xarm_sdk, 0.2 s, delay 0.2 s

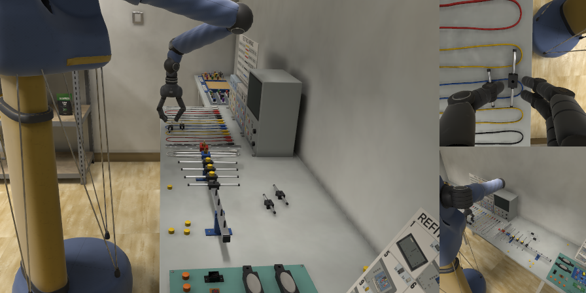R 550 -27 63, -1 -1 -100, -76 65 0, 33, tips 0 -29 176, 15 27 178, -15 27 178. Base. Camera -587 -1599 676, 64 68 -37, 74 -67 6
arm.set_servo_cartesian([550.3, -27.4, 63.4, 179.8, -0.7, -130.5])
arm.set_gripper_position(185)
arm.move_thumb(0.0, -28.5, 176.3)
arm.move_index(15.2, 26.8, 178.0)
arm.move_middle(-15.2, 27.4, 177.6)
base.move(0.0, 0.0, 0.0)

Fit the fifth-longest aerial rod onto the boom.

arm.set_servo_cartesian([549.9, -28.9, 59.4, 179.8, -0.3, -130.6])
arm.set_gripper_position(184)
arm.move_thumb(0.0, -29.0, 176.2)
arm.move_index(15.2, 26.9, 178.0)
arm.move_middle(-15.2, 27.5, 177.5)
